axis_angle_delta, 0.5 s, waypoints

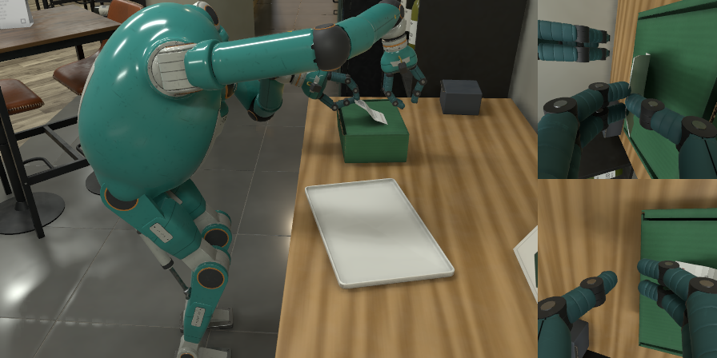R 636 -76 937, 28 -2 -96, -96 3 -28, 19, tips 0 -18 145, 12 17 146, -12 18 147. L 505 -27 930, 92 -13 -38, -39 -4 -92, 0, tips 0 7 141, 12 -5 143, -12 -6 143. Base. Camera 250 -1407 1487, 1 86 -50, 100 -3 -3

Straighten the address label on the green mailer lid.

right position: 0.0 0.0 0.0; rotation: -0.07 -0.02 1.00 0.5; gripper: 1.9; thumb: 0.0 -0.1 0.0; index: 0.0 0.1 0.0; middle: 0.0 0.0 0.0
left position: 3.2 -0.1 2.0; rotation: 0.01 -1.00 0.00 8.4; thumb: 0.0 -1.3 -0.6; index: 0.0 1.1 -0.5; middle: 0.0 1.2 -0.5
base: 0.0 0.0 0.0
